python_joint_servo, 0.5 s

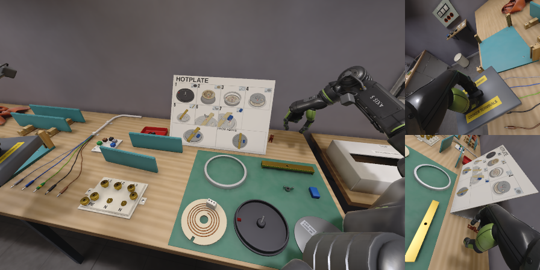R joints 117 95 -98 68 -69 85 125, 355 -629 971, 0 0 -100, 87 49 0, 21, tips 15 22 125, 15 72 125, 7 43 74, -10 40 66, -22 39 59. L joints 100 15 -78 45 48 -109 85, 651 246 1048, -1 0 -100, -39 -92 0, 9, tips 15 -35 124, 24 -59 125, 6 -59 125, -10 -43 56, -22 -41 51. Torso joints 339. Base. Head -32 36. Camera 95 -51 1323, 69 -43 -59, -53 -85 0
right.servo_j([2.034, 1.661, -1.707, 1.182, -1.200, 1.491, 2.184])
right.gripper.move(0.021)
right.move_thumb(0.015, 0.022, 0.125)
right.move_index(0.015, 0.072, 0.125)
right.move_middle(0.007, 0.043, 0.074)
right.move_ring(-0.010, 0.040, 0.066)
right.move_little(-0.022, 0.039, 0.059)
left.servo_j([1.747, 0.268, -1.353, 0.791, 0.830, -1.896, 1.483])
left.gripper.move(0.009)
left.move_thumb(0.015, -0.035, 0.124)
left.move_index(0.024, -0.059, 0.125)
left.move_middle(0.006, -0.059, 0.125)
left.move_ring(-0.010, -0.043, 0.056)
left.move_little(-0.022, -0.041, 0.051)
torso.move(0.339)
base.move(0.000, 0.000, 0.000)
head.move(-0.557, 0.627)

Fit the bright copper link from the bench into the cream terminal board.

right.servo_j([2.035, 1.663, -1.706, 1.189, -1.203, 1.491, 2.190])
right.gripper.move(0.020)
right.move_thumb(0.015, 0.022, 0.124)
right.move_index(0.014, 0.072, 0.126)
right.move_little(-0.021, 0.040, 0.058)
left.servo_j([1.747, 0.270, -1.353, 0.790, 0.830, -1.895, 1.480])
left.gripper.move(0.000)
left.move_thumb(0.015, -0.054, 0.117)
left.move_index(0.022, -0.050, 0.122)
left.move_middle(0.006, -0.049, 0.121)
left.move_ring(-0.010, -0.044, 0.055)
left.move_little(-0.021, -0.041, 0.051)
base.move(-0.013, -0.036, 0.059)
head.move(-0.556, 0.627)
